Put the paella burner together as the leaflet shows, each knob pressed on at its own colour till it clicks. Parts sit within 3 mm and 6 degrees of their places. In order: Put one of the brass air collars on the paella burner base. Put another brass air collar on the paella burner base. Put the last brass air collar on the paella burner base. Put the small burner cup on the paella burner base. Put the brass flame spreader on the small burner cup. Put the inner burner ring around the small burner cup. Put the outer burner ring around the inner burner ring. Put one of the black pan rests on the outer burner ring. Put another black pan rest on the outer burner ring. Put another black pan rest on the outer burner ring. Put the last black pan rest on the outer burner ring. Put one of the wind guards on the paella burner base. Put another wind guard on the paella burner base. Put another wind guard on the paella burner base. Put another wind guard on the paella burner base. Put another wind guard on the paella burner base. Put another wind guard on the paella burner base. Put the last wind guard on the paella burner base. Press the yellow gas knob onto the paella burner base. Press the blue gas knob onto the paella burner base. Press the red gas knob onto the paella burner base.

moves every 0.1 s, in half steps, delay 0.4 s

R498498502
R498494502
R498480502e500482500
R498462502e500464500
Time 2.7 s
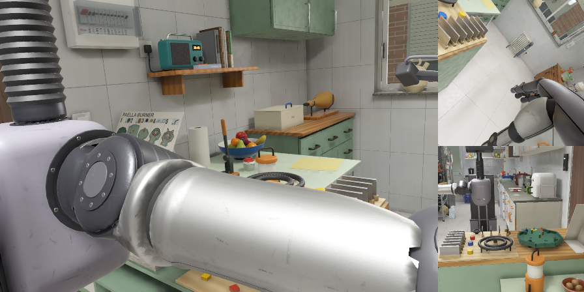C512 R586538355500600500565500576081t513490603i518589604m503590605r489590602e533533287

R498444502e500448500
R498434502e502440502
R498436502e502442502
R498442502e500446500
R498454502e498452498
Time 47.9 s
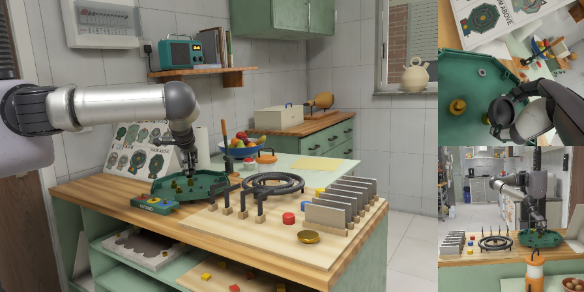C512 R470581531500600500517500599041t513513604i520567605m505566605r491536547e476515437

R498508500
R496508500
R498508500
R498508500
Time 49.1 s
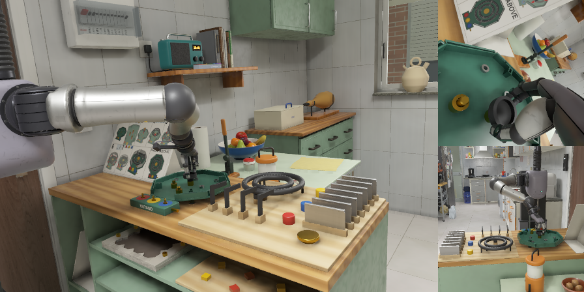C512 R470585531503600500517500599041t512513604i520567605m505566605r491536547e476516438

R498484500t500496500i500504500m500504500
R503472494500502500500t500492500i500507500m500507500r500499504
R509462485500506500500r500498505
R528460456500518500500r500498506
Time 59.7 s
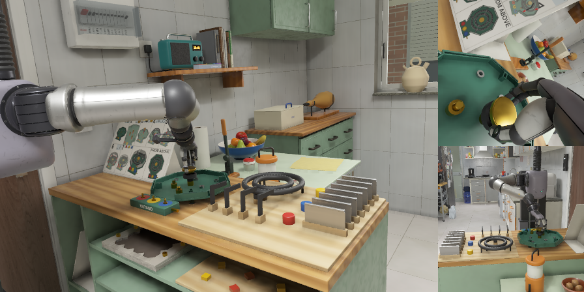C512 R470579531500600500516500599044t513511604i520567605m505567605r491537547e476514436

R498510500
R496508500
R496506500
Rt500514498m500493498
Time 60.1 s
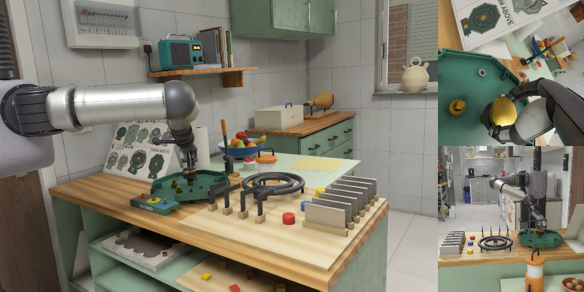C512 R470581531501600499517501599044t513511604i520567605m505567605r491537547e476515437

hold
hold
Rt500507500i500496500m500496500
R498496500t501500500i500500501m500500501
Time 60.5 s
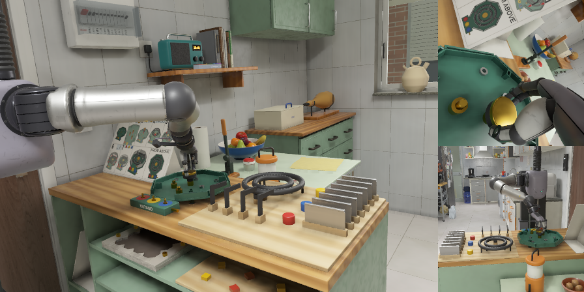C512 R470582531501600499517501599044t513511604i520567605m505567605r491537547e476515437

Rt500499500i500502500m500502500
R498494500t500497500i500503500m500503500
R496490502
R496484502m500502500
R496478502r500498503
R498472500r500499504
R498468500r500499504
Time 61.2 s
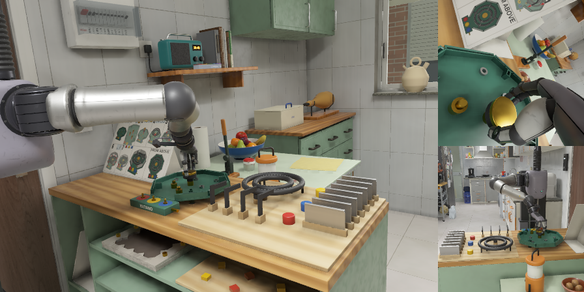C512 R470582531501600499517501599048t513509604i520569605m505569606r491537547e476515437

R498468500r500499505
R498476500i499501500r500499504
Rt500501500r500499504
hold
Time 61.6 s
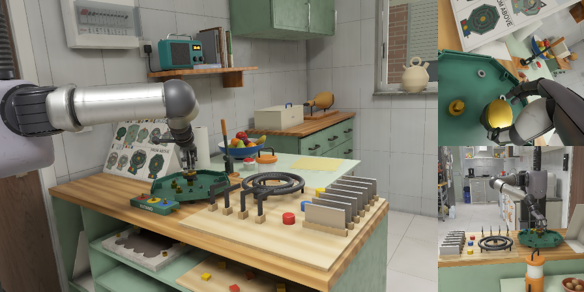C512 R470579531501600499516501599051t513507605i521570606m505571606r492535549e476514437

hold
hold
R513498489502504500500t500504500i500497500m500496500
R532498477502510500500t500512500i500489500m500488500
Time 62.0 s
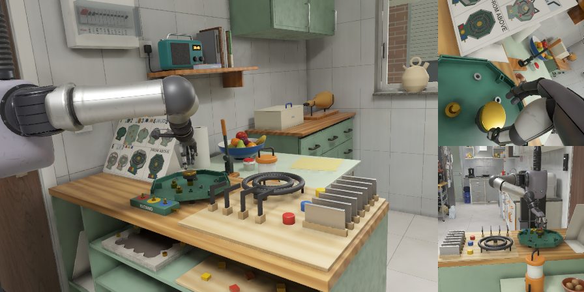C512 R470575531501600499516501599051t513507605i520571606m505571606r492534554e476512436

R564500456504518498500i500488500m500488500
R590500442506524499500t500511500i500489500m500492500e502506432
R609500430508528499500t500510498i500495499m500495498r500500499e501514424
R618500423508532497500t500501500i500497500m500497500r500500501
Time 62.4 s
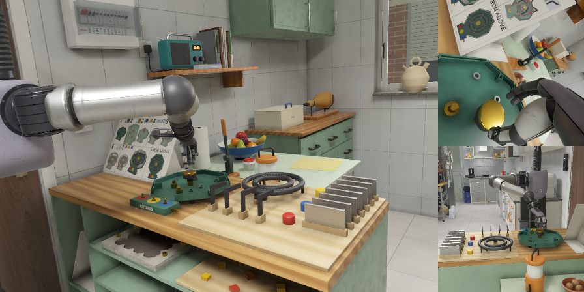C512 R471575530501600500518500598048t513509605i520570606m505569606r492534555e477512436

R622502419508532497500t500506499i500495499m500495499r500499500
R622506417508534497500t502518494i499488497m500490497r500500498
R624510417508534497500t500504499i500497499m500498499r500500499
R622512419509534495500t499494501i501504501m500503501r500500501
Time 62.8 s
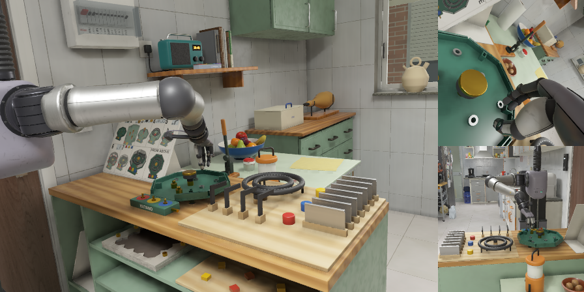C512 R486575521502600503531497595022t513523604i520557605m505558605r492534555e477513426

R618516423507532495500i501507502
R609522426507530495500r500500501
R588526442504524496500
R562526458504516496500e498516496
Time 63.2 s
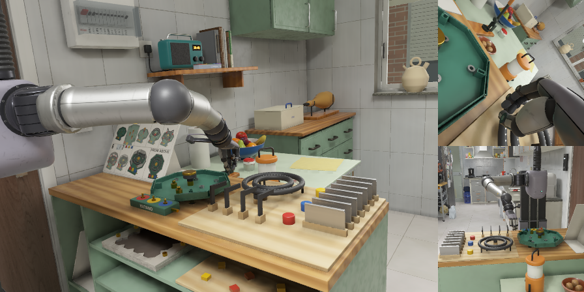C512 R508576507504600508549491587007t514532602i519550604m505552603r492534554e476514415

R534518477e500514500
R513510489500504498500
hold
hold
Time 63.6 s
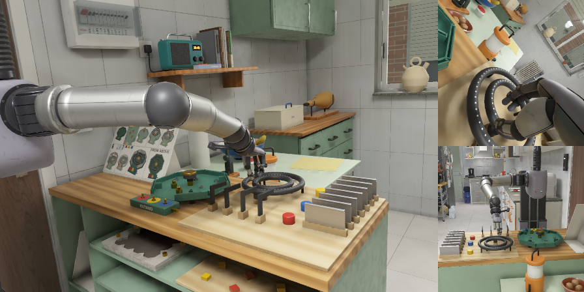C512 R526580496508599510562487577022t512522604i520556605m505556605r492534556e475515410

hold
hold
hold
R498498502
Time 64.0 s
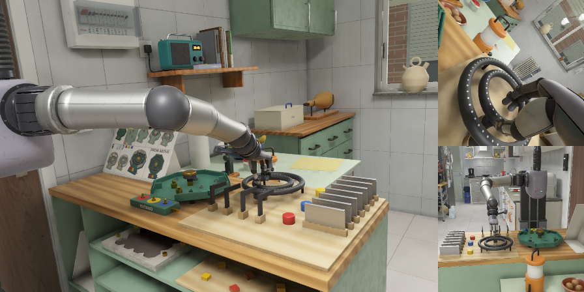C512 R529582494509599511564486576022t512522604i520556605m505556605r492534556e475517410

hold
R498498502
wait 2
R498506500
R500512498500498500500
R500520498
R500522500
R500522502
R502520504
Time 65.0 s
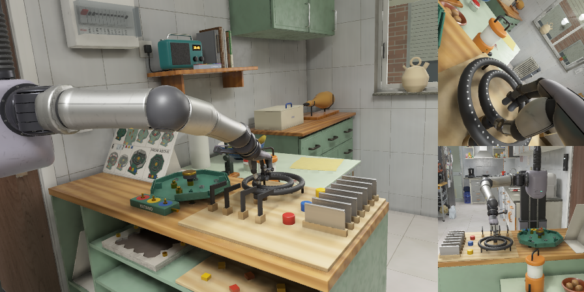C512 R529583494509599511564486576022t512522604i520556605m505556605r492534556e475517410

R503518506
R503516506
R501512506
R500510504
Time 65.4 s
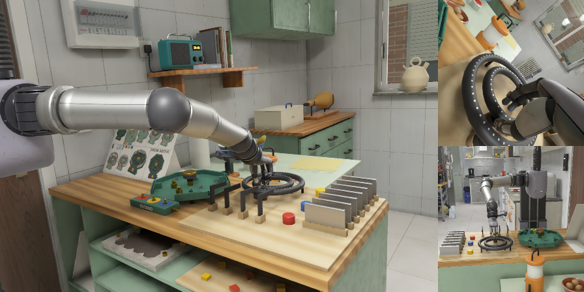C512 R529586494509599511563486576022t512522604i520556605m505556605r492534556e475518412

R500510502t501501501
hold
hold
Rt501499500
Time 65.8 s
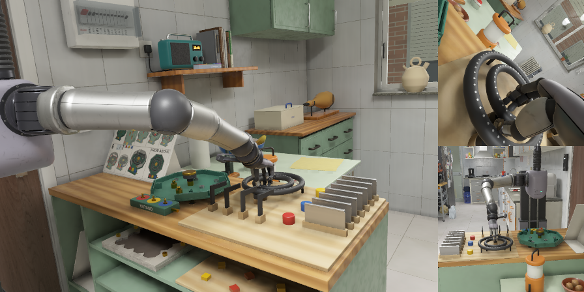C512 R530589495509599511563486576022t512522604i520556605m505556605r492534556e476519414

hold
hold
Rt501510500i498497500m499497500
Rt502515498
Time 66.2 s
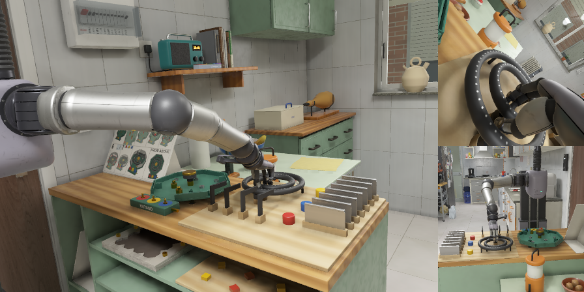C512 R530590495509599510563486576020t512523605i520556605m505556605r492534556e476519415

hold
Ri498497500m499497500
Ri498494499m499494499
Ri498492498m499491498
Ri499491498m500490497
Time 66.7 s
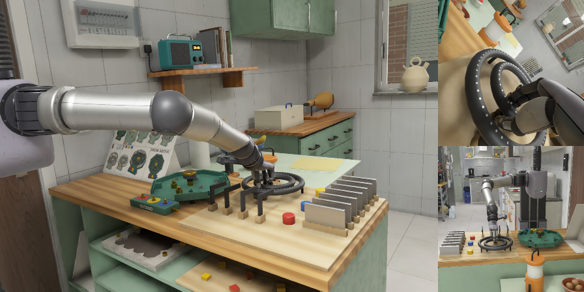C512 R530591495509599510563486576016t513527605i519555606m504556605r492534556e476519415

Ri500491497m501489495
Ri501492497
hold
hold
R496496500504500496500
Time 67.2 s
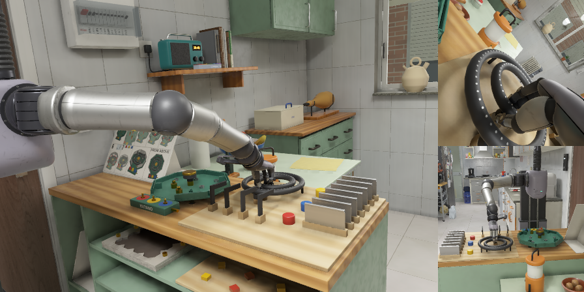C512 R530590495509599511563486576013t514528605i516554606m502554606r492534556e476519415

R496494500509500493500
R496490500513500491500
R496484500513500491500
R496478500
R496472500
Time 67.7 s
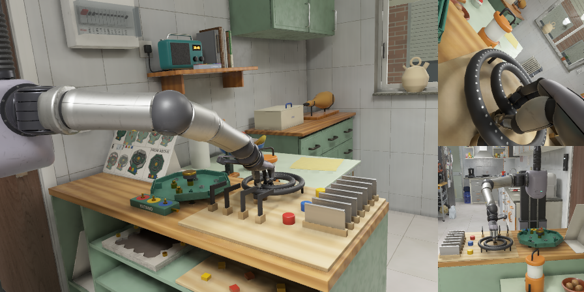C512 R530591495509599511563486576013t515527606i517553605m503553605r492534556e476519415

R498468500
R498466500
R498474500
hold
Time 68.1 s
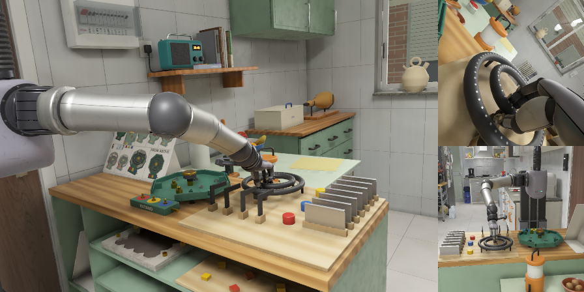C512 R530589495513598517562479575014t515527606i517553605m503553605r492534556e475520412

hold
hold
hold
R496484500
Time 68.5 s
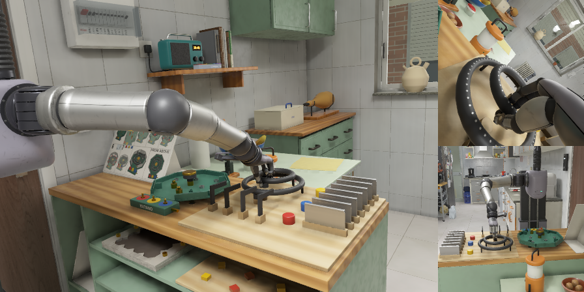C512 R530585495513598517562478575013t515527606i517553605m503553605r492534556e475518410

R492472501
R483458506502504498500
R471452511502506498500
R454452520500510498500
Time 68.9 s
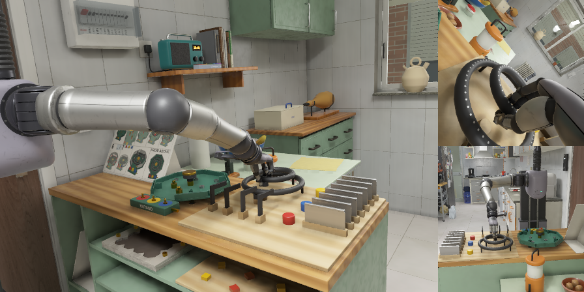C512 R530584495513598517562478575014t515527606i517553605m503553605r492534556e475518410

R439458525500514498500
R427464531500516498500
R416468536502520498500
R406474541502522498500
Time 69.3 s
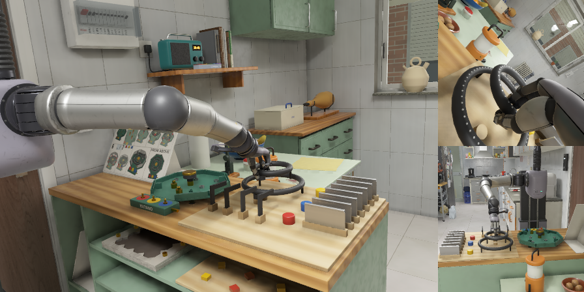C512 R527578496514597517564478574014t515527606i517553605m503553605r492534556e474517408

R399476545502522498500
R395482547502524498500
R393486548502524498500e511512557
R393492548502524498500e512512569
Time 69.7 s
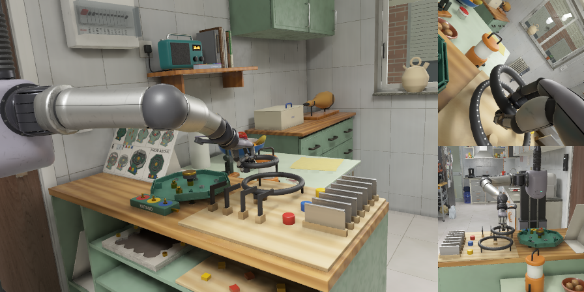C512 R515573501516597516571478567014t515527606i517553605m503553605r492534556e474516407

R391496548500524500500e511510579
R391500548500524500500e508508591
R391502546500524500500e501514602
R391506546500524498500
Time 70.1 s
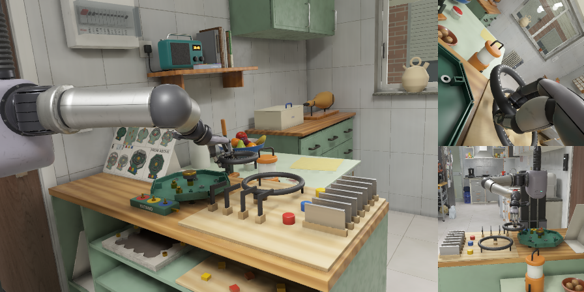C512 R498570509519597514579477556014t515527606i517553605m503553605r492534556e476516414

R391510546500524498500
R393516546500524498500e477506622
R397520545500524498500e466488627
R410526540500520498500e461478617
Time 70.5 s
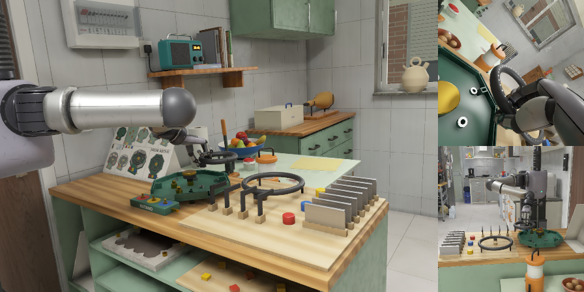C512 R481571517520597511587477544014t515527606i517553605m503553605r492534556e477518429

R427530531500516498500e459476601
R452534520500512498500e470482567
R473532510e478488544
R488520503
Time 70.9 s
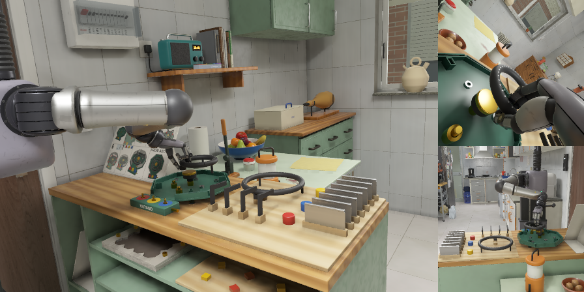C512 R463574524521597508592477532014t515527606i517553605m503553605r492534556e474519449

hold
R498500500
hold
hold
